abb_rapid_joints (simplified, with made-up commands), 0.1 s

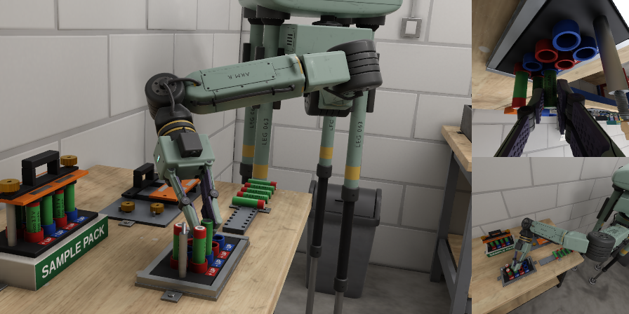R joints 6 107 104 86 119 94 71, 793 -365 872, 73 23 -64, -30 95 1, 17. Torso joints 579. Base. Camera 1518 -432 1165, -96 15 -25, 14 99 6
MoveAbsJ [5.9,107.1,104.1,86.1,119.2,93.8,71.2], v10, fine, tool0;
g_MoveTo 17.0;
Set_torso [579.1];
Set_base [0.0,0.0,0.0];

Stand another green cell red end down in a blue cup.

MoveAbsJ [5.9,107.0,104.0,85.8,118.9,93.8,71.6], v20, fine, tool0;
g_MoveTo 32.4;
Set_base [0.0,0.1,0.0];
